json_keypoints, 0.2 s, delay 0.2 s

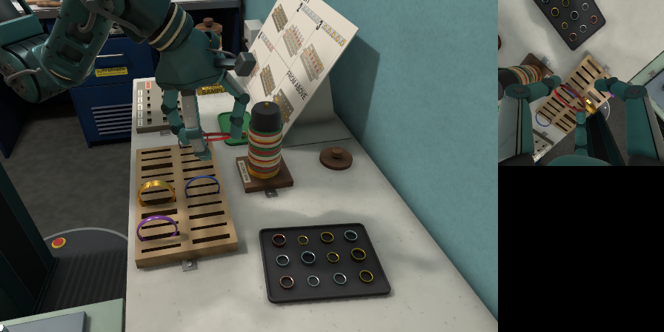R 514 -254 1004, 15 -14 -98, -92 -39 -8, 65, tips 0 -44 153, 29 16 151, -39 22 153. Base. Camera 536 -700 1325, 7 76 -64, 100 -8 1
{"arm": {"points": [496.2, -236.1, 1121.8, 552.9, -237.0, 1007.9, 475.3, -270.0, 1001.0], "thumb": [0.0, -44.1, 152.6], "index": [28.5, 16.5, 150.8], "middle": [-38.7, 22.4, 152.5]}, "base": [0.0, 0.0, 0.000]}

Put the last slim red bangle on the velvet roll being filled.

{"arm": {"points": [559.7, -219.1, 1121.8, 610.9, -179.5, 1014.9, 545.7, -198.5, 999.4], "thumb": [0.0, -36.4, 151.5], "index": [28.2, 16.3, 151.1], "middle": [-28.4, 16.7, 150.6]}}
